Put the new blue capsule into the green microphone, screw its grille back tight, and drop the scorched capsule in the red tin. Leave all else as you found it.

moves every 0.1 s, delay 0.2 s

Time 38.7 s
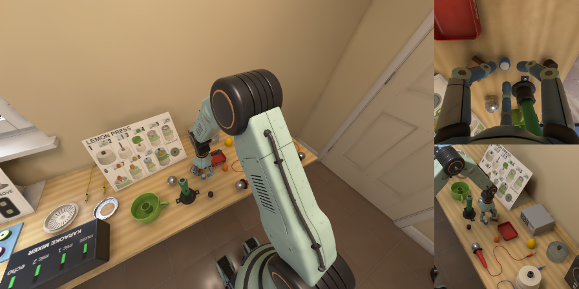C546 R483660362500600500486500401042t500471647i525515647m475514646e512531315

R500517500501507501500
R500508500
R500502500
hold
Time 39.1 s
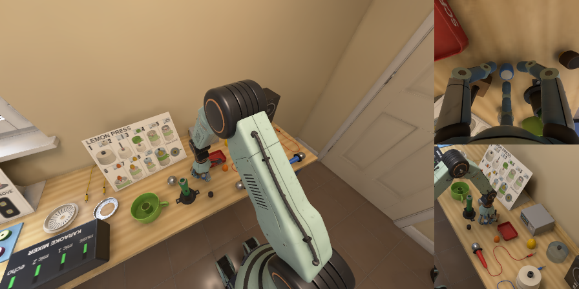C546 R482670362500600500463500407042t500471647i525515647m475514646e509537319

hold
Rt500506500i494496500m505497500
Rt500512500i489493500m510494500
R501500500t500512500m510494500
Rt500504498i494497497m505497498
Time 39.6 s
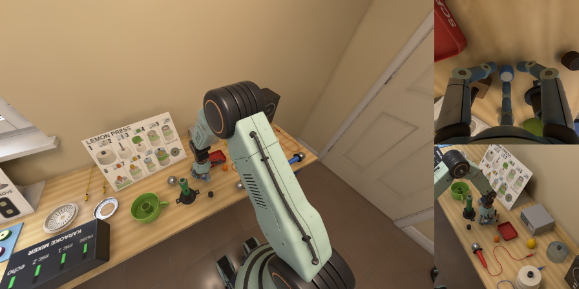C546 R482671362500600500463500407040t500472647i524514647m476514646e509537320

Rt500511494i485491491m514492492
Rt500517490i477487485m521488486
Rt500518491i477487486m521488487
Rt500519490i476486484m523488486
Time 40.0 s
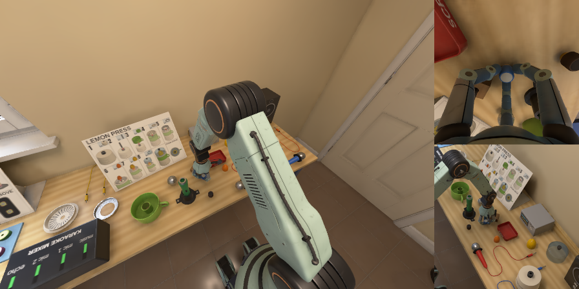C546 R482671362500600500463500407024t500480647i517510647m482510646e509537320

R500497500t500520490i476485484m523487486
R500485500i475484483m524487485
R500471500t500520489m525486484
R500460500t500521489i474484482
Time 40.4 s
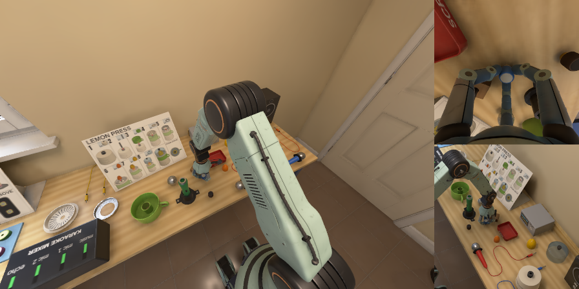C546 R482670362500600500463500407021t500482645i516509646m484509645e509537319

R500453500i474483481m526486483
R500450500t500524486i471482478m528484480
R500449500t500525485i469481476m530483478
R499450500
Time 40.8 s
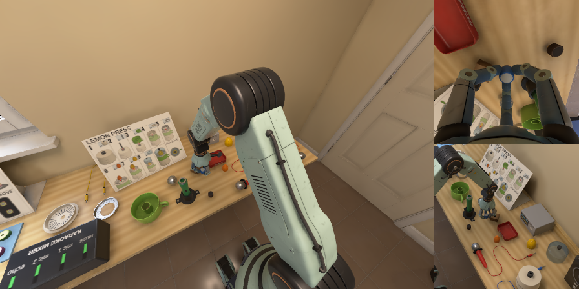C546 R482654362499600501463500407020t500482645i516509646m484509645e514527312

R497451498499499499500
R490458487499496499500
R482467475500492500500
R475481467500489500500
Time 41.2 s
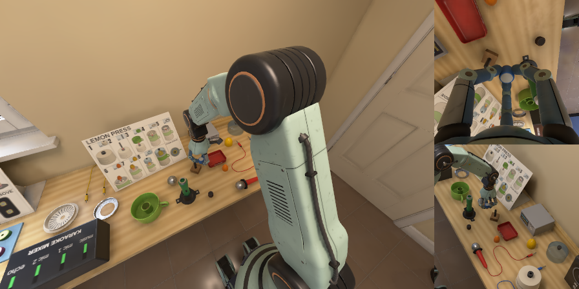C546 R482634362499600501464500407020t500482645i516509646m484509645e519518302

R471492461499487500500
R471498460499486500500
R474502463499487500500
R481509474499491500500
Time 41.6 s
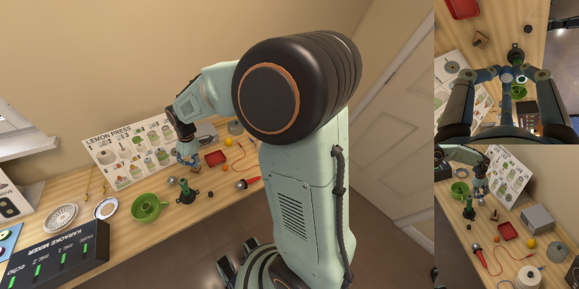C546 R472621348500600500479501402020t500482645i516509646m484509645e520513292

R490515487500495501500
R497512496
hold
R501500500499500500500i469480475
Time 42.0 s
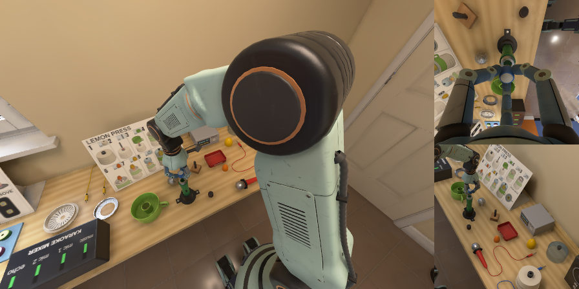C546 R463625336500600500493500400020t500482645i516509646m484509645e517513290

hold
R500500500
R500501500
R500504500
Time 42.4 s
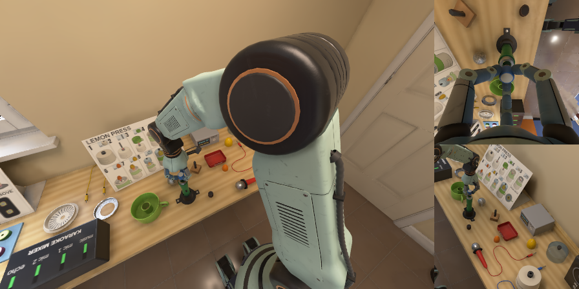C546 R463626336500600500494500400020t500482645i516509646m484509645e517514290

R499507500
R499509500
R500510500
R501510500
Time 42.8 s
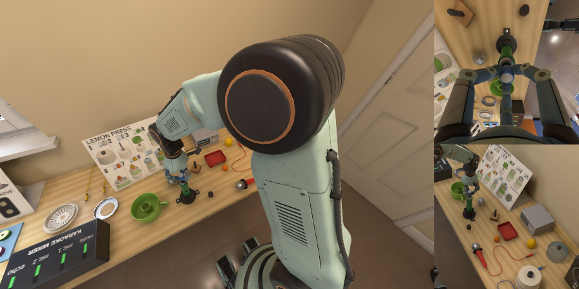C546 R463628336500600500493500400020t500482645i516509646m484509645e516514291

R500509500
R500505500
hold
hold
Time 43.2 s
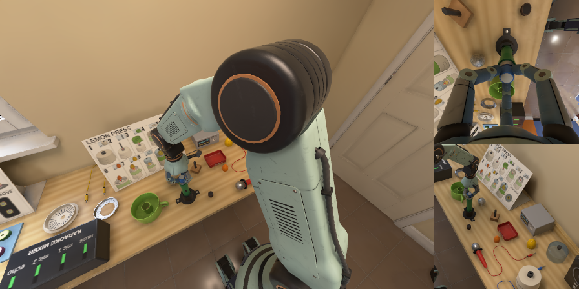C546 R463632336500600500493500400020t500482645i516509646m484509645e514515292

Rt500513494i483489490m516491491
Rt500501500i499500500m501500500
Rt500498500i502501500m498501500
Rt500496500i503502500m497502500
Rt500492500i507504500m494503500
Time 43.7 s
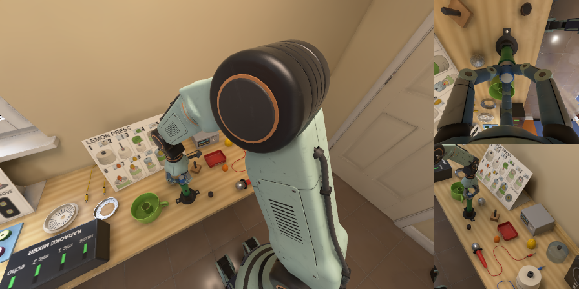C546 R463632336500600500493500400022t500481646i516509646m484509645e514515292

Rt500490500i508504500m492504501
Rt500494500i506503500m494503501
Rt500498501
R499493500500498500500t500489501i510506501m490506501
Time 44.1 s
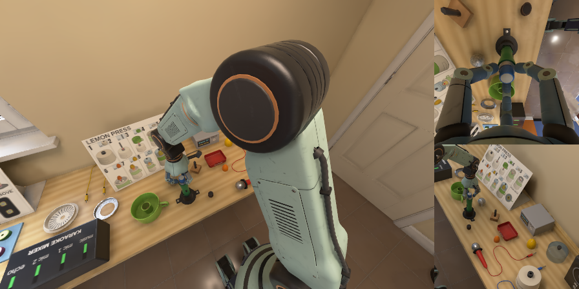C546 R463632336500600500493500400036t500474646i522513646m478513646e514515292

R499479500500495500500
R493472505501488500500i508505500
R482476515500479500500
R471485525500474500500m498501500
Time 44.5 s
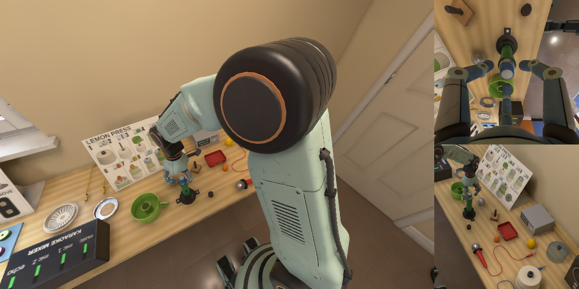C546 R463630336500600500496500400051t500466647i529517647m472516647e516514291

R465497530500473500500
R464506531500476500500
R466515529500482500500
R473526523501489500500
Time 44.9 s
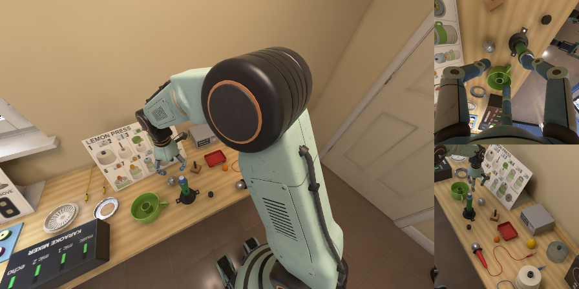C546 R452621346500600500533500406063t500460647i534520646m466520647e510519296

R485539513501495501500
R494547505
R499550501
R500546500
